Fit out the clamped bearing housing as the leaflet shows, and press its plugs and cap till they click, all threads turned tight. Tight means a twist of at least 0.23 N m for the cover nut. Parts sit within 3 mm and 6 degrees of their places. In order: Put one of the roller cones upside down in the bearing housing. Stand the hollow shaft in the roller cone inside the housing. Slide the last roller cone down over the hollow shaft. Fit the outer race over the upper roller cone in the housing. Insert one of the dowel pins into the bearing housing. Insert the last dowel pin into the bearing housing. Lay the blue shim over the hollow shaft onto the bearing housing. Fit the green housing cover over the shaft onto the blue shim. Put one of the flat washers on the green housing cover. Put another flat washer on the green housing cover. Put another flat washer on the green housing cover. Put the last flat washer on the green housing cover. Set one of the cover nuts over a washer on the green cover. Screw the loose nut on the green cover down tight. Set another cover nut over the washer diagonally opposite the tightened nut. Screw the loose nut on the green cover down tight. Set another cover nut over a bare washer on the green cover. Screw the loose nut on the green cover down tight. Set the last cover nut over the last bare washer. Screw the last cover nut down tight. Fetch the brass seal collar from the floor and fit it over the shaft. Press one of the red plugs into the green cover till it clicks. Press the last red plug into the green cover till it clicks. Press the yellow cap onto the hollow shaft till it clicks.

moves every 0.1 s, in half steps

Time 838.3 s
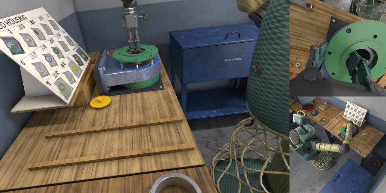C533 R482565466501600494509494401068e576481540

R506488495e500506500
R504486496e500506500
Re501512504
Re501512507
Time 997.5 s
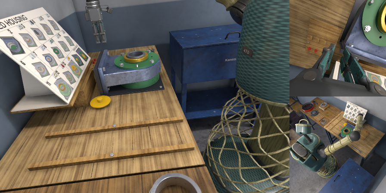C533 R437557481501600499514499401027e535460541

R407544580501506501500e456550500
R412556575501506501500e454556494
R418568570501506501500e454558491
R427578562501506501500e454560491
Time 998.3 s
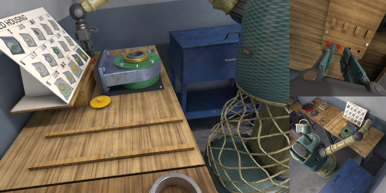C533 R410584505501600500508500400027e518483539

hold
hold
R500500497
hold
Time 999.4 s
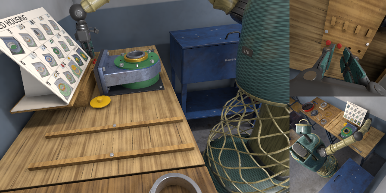C533 R410584504500600500508500400027e517483538

R497536494
R499544496
R499538499
R501520499
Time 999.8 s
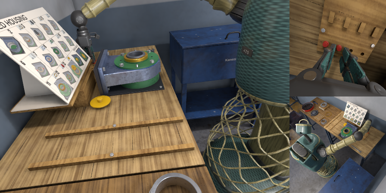C533 R409592504500600500508500400023e515486537

R501506499500500500477
hold
hold
hold
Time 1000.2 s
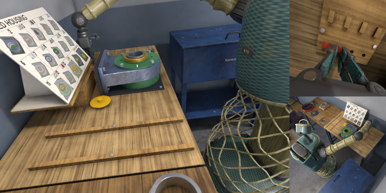C533 R410593504500600500508500400012e515487537

hold
hold
R502478496
R505456493
R516430482e522468509
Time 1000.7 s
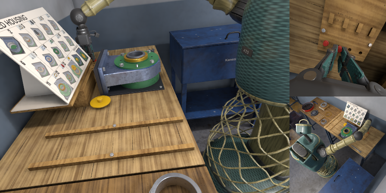C533 R410587503500600500508500400012e516484537

R527416473
R536410462
R542416451
R552426441e533448500
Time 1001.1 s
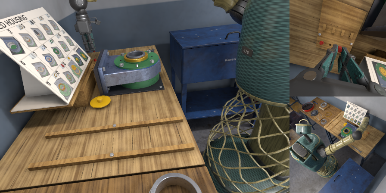C533 R418569494500600501508501400012e523473538

R558436436e533454500
R561448433e531454496
R564458428e527456491
R567466422e525458488
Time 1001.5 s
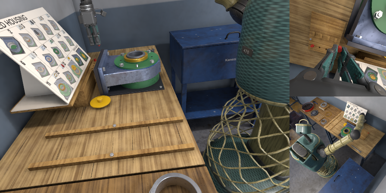C533 R432558479500600501508501400012e530463537

R569474421e523462484
R571484421e521466481
R570494422e515470481
R569502421
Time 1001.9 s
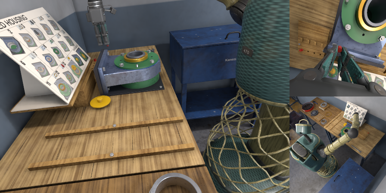C533 R447555462500600501508501400012e534455533

R569512421
R565522426499500499500
R558530436e494492476
R539534456
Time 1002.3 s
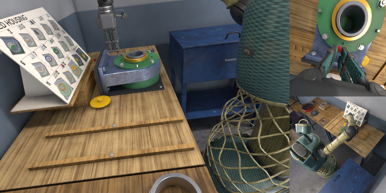C533 R461560447500600501508501400012e535449526

R518532478
R506518492
hold
hold
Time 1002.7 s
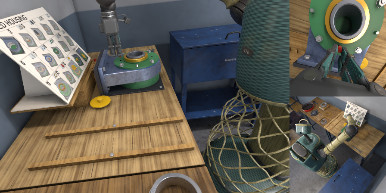C533 R462564446501600500508500400012e534450524

R500500500
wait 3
R500500500
hold
hold
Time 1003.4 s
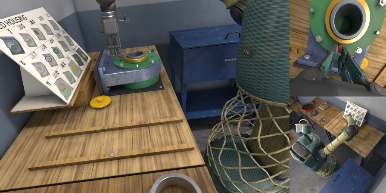C533 R462564446501600500508500400012e534450524

hold
R501510501
R501520501
R500522500
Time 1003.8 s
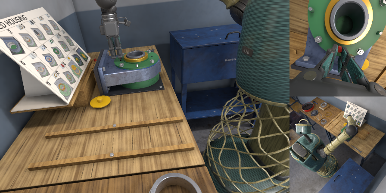C533 R462567446501600500508500400012e533451524

R499518499
R501516499
R501516499
R500514500
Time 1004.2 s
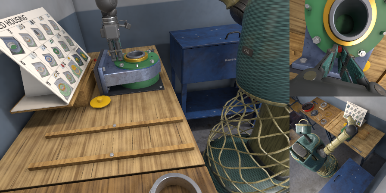C533 R462569446501600500508500400012e532451523

R500520500
hold
R500520500
hold
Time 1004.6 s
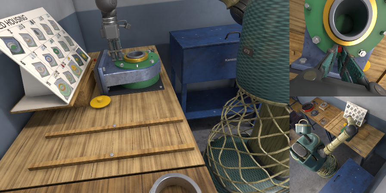C533 R462569446501600500508500400012e531452523

hold
R500514500
R500510500e498506504
R500504500
R500500500500500500510
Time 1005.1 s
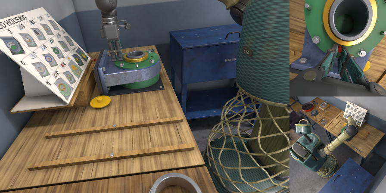C533 R462569446501600500508500400012e531452524

R500498500
hold
hold
hold
hold
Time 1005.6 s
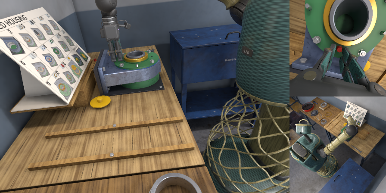C533 R462569446501600500508500400023e532452524

R500482500
R497466503500502500505
R486456521500506500500
R471456543500514500500e516496526
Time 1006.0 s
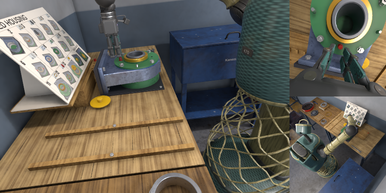C533 R460563448501600500506500400028e534450525

R450462570500524500500e514504533
R437472591500534500500e510508532
R431486599500536500500e504514529
R431496599501534501500e498518524
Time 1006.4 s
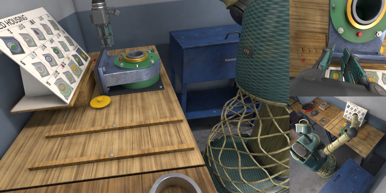C533 R448557466501600499484499401028e536452532

R431508599501532501500e491524519
R429518600501532501500e484530518
R431530599501530501500e478536515
R434540593501530501500e474538510
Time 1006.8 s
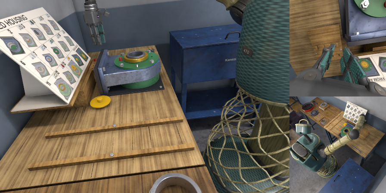C533 R432560488501600499461500408028e533459537

R437552591501532501500e469542507
R440562585501532501500e464546503
R447574573501530501500e462550500
R456580559501526501500e463550498
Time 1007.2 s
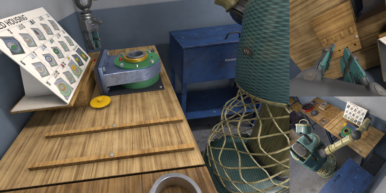C533 R420574506501600499441500420028e526469538

R472568537501516501500e472540499
R485548519
R494522505
R500506500
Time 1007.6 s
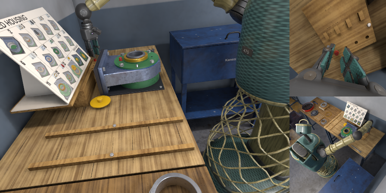C533 R415585512501600499435500424028e521476538

R501498499501500501500
hold
R501502499500500500495
R501516499
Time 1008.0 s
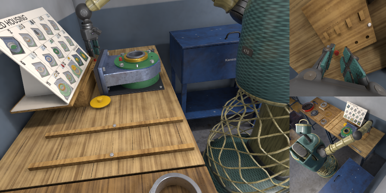C533 R415585512500600500435500424028e521475538

R501532499
R500538497
R500536497
R501520499
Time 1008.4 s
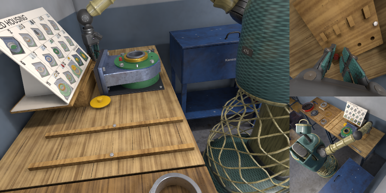C533 R415591512501600500435500424023e519478537

R501504499501500501477
hold
hold
hold
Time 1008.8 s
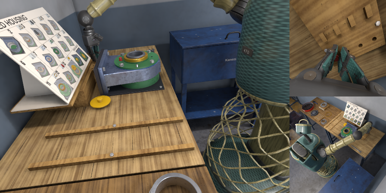C533 R416593512500600500435500424013e519478537

hold
hold
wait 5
R504482496
R512466492e515484511
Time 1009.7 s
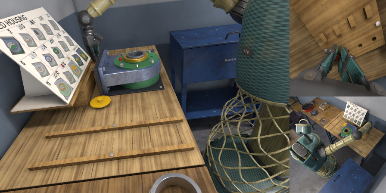C533 R416592512500600500435500424013e519477537

R532450479500494500500e529468514
R552448465500488500500
R566446453500482500500
R576446447499478499500
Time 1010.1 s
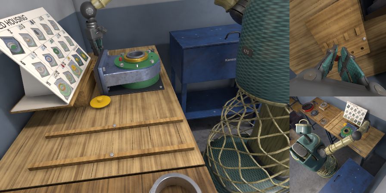C533 R425581505499600500441500419013e527468539

R582448444500478497500e549452515
R583452443500480497500e549456515
R582456444500480497500e545458510
R583458440499480499500e545458508
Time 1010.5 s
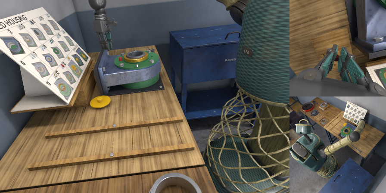C533 R443571493500600500455500411013e538457542

R583460440499480499500e544462506
R586464440500482497500e542466505
R586466440500482497500e540468502
R588468439500480497500e538468500
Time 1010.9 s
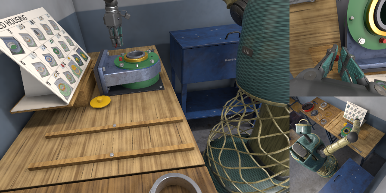C533 R461563480500600500468500405013e548449543

R588470439499480499500e537470499
R589474437499480499500e534474499
R589480437499480499500e529478496
R589486437500478497500e524478491
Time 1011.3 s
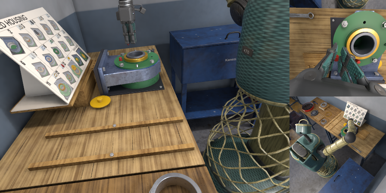C533 R478558469500600500481500402013e556443542

R588492436500476497500e517480489
R588500436499476499500e513484488
R583514440499476499500e502488485
R576528447499476499500e491494481
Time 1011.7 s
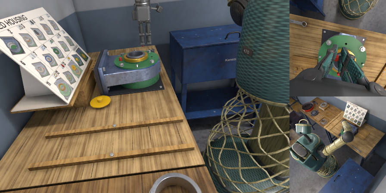C533 R497556456500600501498501400013e559438539

R551536464500484497500e484498479
R526534481e482502484
R510520493
hold
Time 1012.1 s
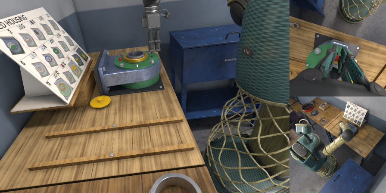C533 R506563449501600501507501400013e556438535

hold
hold
hold
hold
R500502500
